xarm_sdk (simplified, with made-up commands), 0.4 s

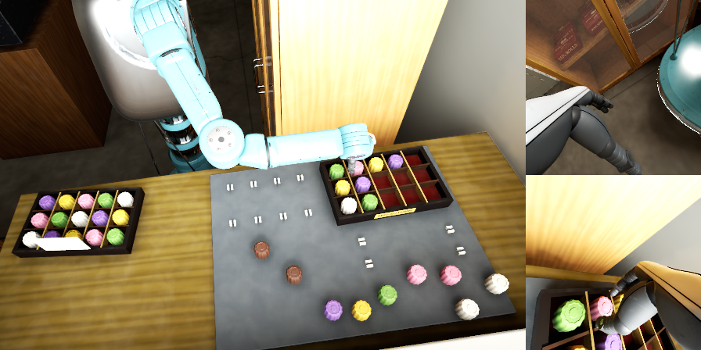R 462 -511 889, 3 -2 -100, 81 59 2, 28, tips 15 16 124, 15 74 126, 7 44 67. L 40 350 493, -34 0 -94, -94 0 34, 96, tips 15 12 123, 21 -106 124, 4 -106 125. Base. Camera 78 -991 1642, 13 57 -81, 95 -31 -6
right.set_servo_cartesian([461.6, -510.8, 889.4, 179.1, 1.7, 126.0])
right.set_gripper_position(248)
right.move_thumb(14.6, 15.9, 124.4)
right.move_index(15.2, 74.2, 125.8)
right.move_middle(6.5, 43.6, 67.3)
left.set_servo_cartesian([40.4, 350.2, 493.3, 160.0, 0.1, -89.8])
left.set_gripper_position(850)
left.move_thumb(15.2, 12.0, 123.1)
left.move_index(21.2, -105.7, 124.2)
left.move_middle(4.1, -106.2, 125.3)
base.move(0.0, 0.0, 0.0)

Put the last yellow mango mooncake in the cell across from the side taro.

right.set_servo_cartesian([453.1, -505.0, 929.1, 179.1, 1.7, 126.0])
right.set_gripper_position(242)
right.move_thumb(14.7, 17.2, 124.4)
right.move_index(15.3, 76.3, 125.8)
right.move_middle(6.5, 43.5, 72.9)
base.move(0.1, -0.2, 0.0)
